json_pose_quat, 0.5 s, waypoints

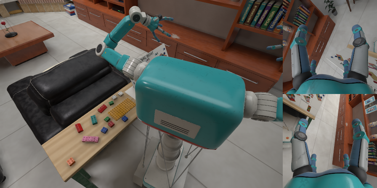R 354 -308 505, 48 69 -54, 82 -58 0, 126, tips 0 -73 123, 72 0 123, 0 72 123, -72 0 123. L 405 257 441, 55 -66 -51, -76 -65 2, 126, tips 0 73 123, 73 0 123, 0 -73 123, -73 0 123. Base. Camera -480 -23 858, 60 31 -74, 44 -90 -2
{"right": {"position": [0.354, -0.308, 0.505], "rotation": [0.221, -0.780, -0.403, -0.423], "gripper": 0.126, "thumb": [0.000, -0.073, 0.123], "index": [0.072, 0.000, 0.123], "middle": [0.000, 0.072, 0.123], "ring": [-0.072, 0.000, 0.123]}, "left": {"position": [0.405, 0.257, 0.441], "rotation": [0.214, 0.790, -0.361, 0.447], "gripper": 0.126, "thumb": [0.000, 0.073, 0.123], "index": [0.073, 0.000, 0.123], "middle": [0.000, -0.073, 0.123], "ring": [-0.073, 0.000, 0.123]}, "base": [0.000, 0.000, 0.000]}

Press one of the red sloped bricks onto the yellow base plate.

{"right": {"position": [0.355, -0.308, 0.505], "rotation": [0.222, -0.781, -0.403, -0.423]}, "left": {"position": [0.405, 0.256, 0.441]}, "base": [-0.003, -0.006, 0.142]}
